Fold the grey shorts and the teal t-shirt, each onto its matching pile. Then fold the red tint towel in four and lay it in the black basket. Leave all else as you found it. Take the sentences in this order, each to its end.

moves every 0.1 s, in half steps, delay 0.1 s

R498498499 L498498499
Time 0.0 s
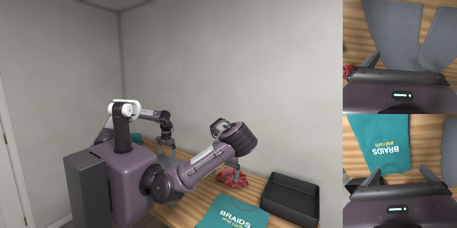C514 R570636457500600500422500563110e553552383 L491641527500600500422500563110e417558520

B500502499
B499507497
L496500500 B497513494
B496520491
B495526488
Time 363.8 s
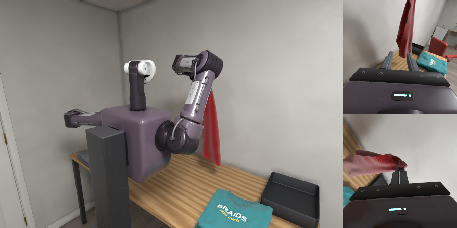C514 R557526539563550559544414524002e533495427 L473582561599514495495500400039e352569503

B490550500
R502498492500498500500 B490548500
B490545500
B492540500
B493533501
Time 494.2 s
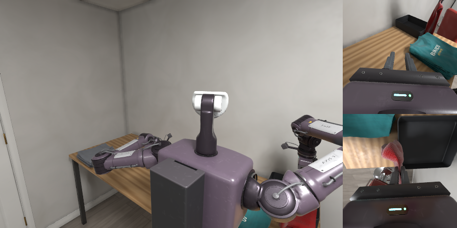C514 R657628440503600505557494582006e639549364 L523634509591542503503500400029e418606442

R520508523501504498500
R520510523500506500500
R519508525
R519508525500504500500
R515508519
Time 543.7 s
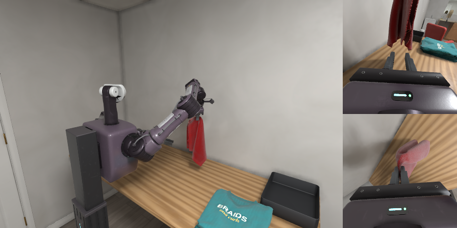C514 R545584556500590543512543411005e520540456 L502636571595518475475499403029e366591591

L562500479500506496500
L543498486500504496500
L521498493e532504498
L504498497
hold
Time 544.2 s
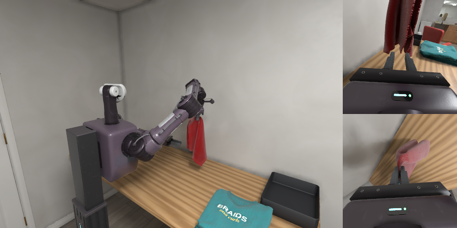C514 R545584556500590543512543411005e520540455 L518636567595514471470500404029e382594592

R496500498
L498498499
hold
L498498499
hold
L497498501
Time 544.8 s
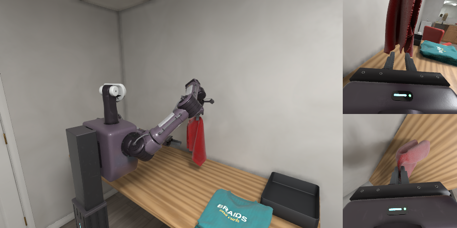C514 R545585556500590543512543411005e520540455 L517637567595514471471500404029e382594592

hold
hold
L499498497
hold
hold
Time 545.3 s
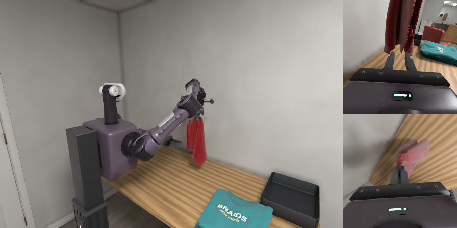C514 R545584556500590543512543411005e520540455 L517636568595514471471500404029e382594592

hold
hold
hold
hold
hold
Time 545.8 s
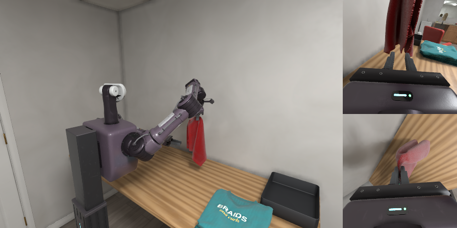C514 R545584556500590543512543411005e520540455 L517636568595514471471500404029e382594592

hold
hold
L504500496
L513502493
L521502488
L528504485
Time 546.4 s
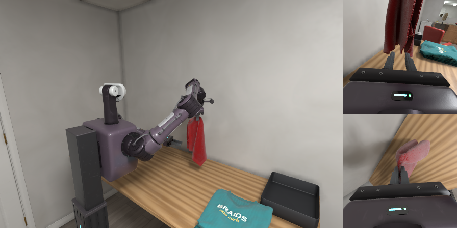C514 R545584556500590543512543411005e520540455 L519637567595514471471500404029e384594592

L529504483
L529504483
L530504486
L530504486
L528502485
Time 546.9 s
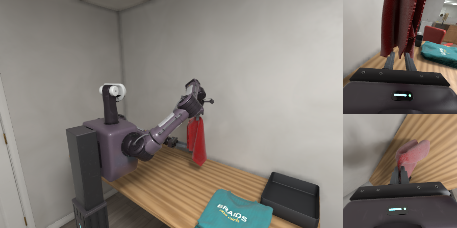C514 R545584556500590543512543411005e520540455 L528639563595514471470500404029e392597591

L527502487
L521502488
L513502491
L505500494
hold
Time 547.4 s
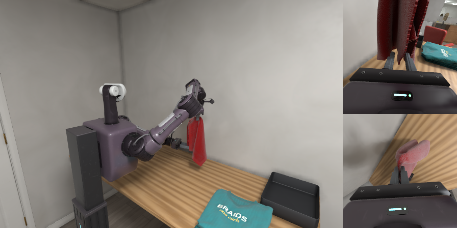C514 R545585556500590543512543411005e520540455 L535640560595514471471500404029e399599589

hold
L496498498500500500471
hold
L498498499
hold
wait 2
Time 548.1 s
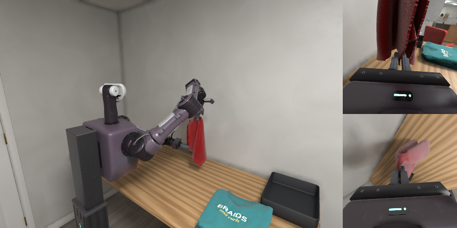C514 R545584556500590543512543411005e520540455 L535640560595514471471500404004e400599589

hold
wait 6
R498500495499498497500 L493496501504500504500
R499504493497496496500 L486496502512500508500
R503506490496494496500 L479494503516498513500e490458506
R504508488495490493500 L473492504521498517500e490448506
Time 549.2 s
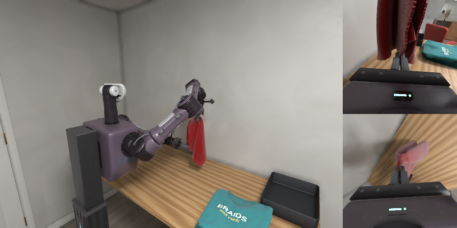C514 R546585555501591542515542410005e520540455 L534639560594518472471503404003e399596589

R503510486495490493500 L472490506522498518500e492446503
R503510486493490492500 L470492505524498519500e488448501
R504510487493488492500 L471492504524498519500
R504510487493488492500 L472492506522496518500
R504510487494490490500 L474490507522496518500
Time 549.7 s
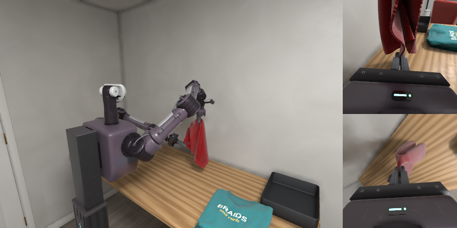C514 R548588552503593537526535410005e519539456 L526638562590539479471517406003e395582590

R504512487494490490500 L473488504524498519500
R504510488493488492500 L473486504525498517500
R503510490493488492500 L475486505523498516500
R503512490495488493500 L477484506522498518500
R503512490495488493500 L477480506524498519500
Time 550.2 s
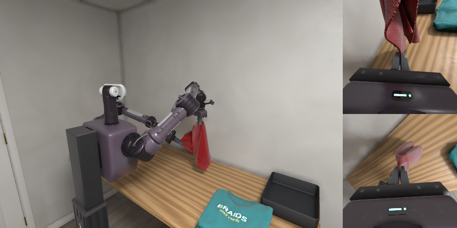C514 R549591549507594533537528411005e518538456 L520635564583555491470531410003e393569588

R503510490495488493500 L479476507524498519500
R500510491495488493500 L479472507522496518500
R500512491496488494500 L479470505522496518500e520448470
R501512494496488494500 L479468505524498519500
R502512492494486495500 L479464507524498519500
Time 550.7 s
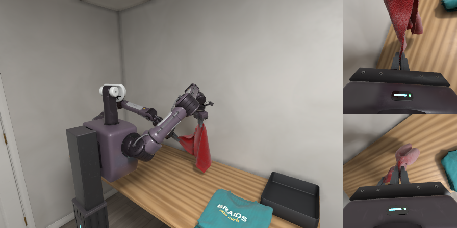C514 R551595547509595529549520416005e518538456 L514628566570570508465545418003e396556582

R501512494494486495500 L479464507522496518500
R501512494495488493500 L479464510522496518500
R499512493495488493500 L480462508524498519500
R499510493496488494500 L479462505522498518500
R501510494496488494500 L479464505523498516500
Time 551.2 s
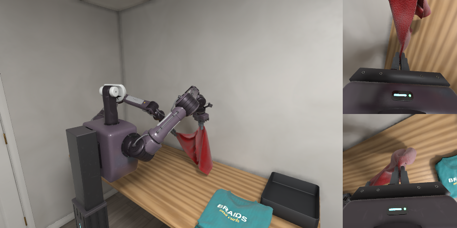C514 R552599546511596525560513421005e518538457 L509618568556578526457555428003e401543572

R501510494496490496500 L482472504520498514500
R500506496497494496500 L487480504513498511500
R498502499499496497500 L492488503506500505500
L495496502
hold
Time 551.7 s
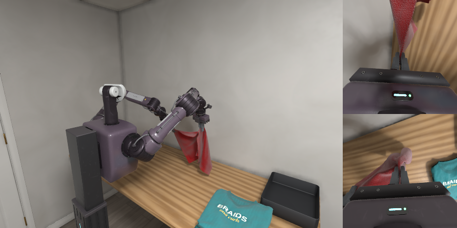C514 R553602545513596523567509426005e518538456 L505612570546580539452559435003e404537564

hold
hold
hold
R494496499
R493496501 L496500498
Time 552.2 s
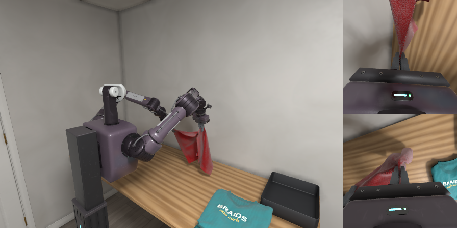C514 R553602545513596523567509426005e518538456 L505612570546580539452559436003e404537564

hold
hold
hold
hold
hold
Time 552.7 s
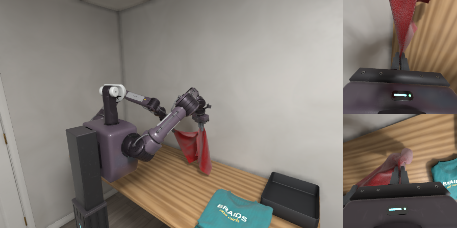C514 R552602545513596523567509426005e518538457 L505612570546580538452559436003e404537564

hold
hold
hold
hold
hold
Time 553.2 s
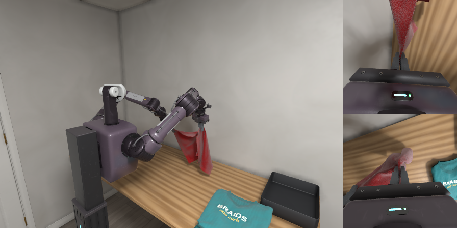C514 R552602545513596523567509426005e518538457 L505612570546580538452559435003e404537564

hold
hold
hold
hold
hold
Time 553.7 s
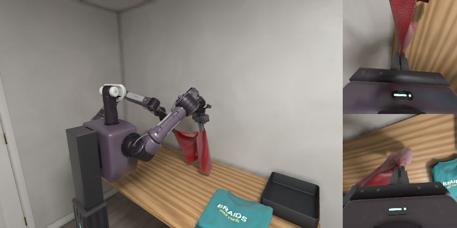C514 R552602545513596523567509426005e518538457 L505612570546580538452559436003e404537564

hold
hold
hold
hold
hold
hold
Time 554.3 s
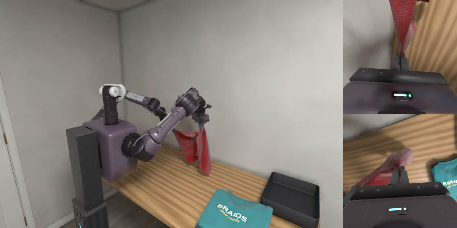C514 R552602545513596523567509426005e518538457 L505612570546580538452559436003e404537564

hold
hold
hold
hold
R493510496496498498500 L492508498502500501500
R487524494494496499500 L487518496504500504500
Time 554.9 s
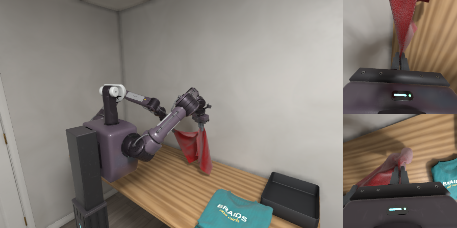C514 R552602545513596523567509426005e518538457 L505612570546580538452559435003e404537564

R484540492492494498500 L482530491507500508500
R480550490492492498500 L479540489509500509500
R478552491492492498500e505508512 L477542488506500510500
R475550492492494498500 L474538489504500509500
R470546498494494499500 L469536496e507504499
